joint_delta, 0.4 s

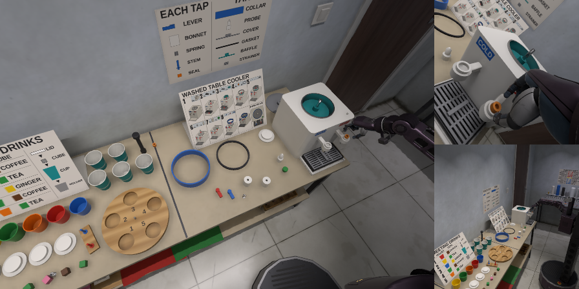R joints 102 45 -97 73 101 -52 -6, 637 -199 200, 8 4 -100, 85 53 9, 19, tips 12 17 104, 12 62 105, 6 36 63, -9 34 55, -18 33 49. Torso joints 551. Base. Camera 184 473 988, 52 -11 -85, -17 -99 2

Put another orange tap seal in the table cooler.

R636580431693323428886499t499500500i500500500m500500500r500500500l500500500 B500500500
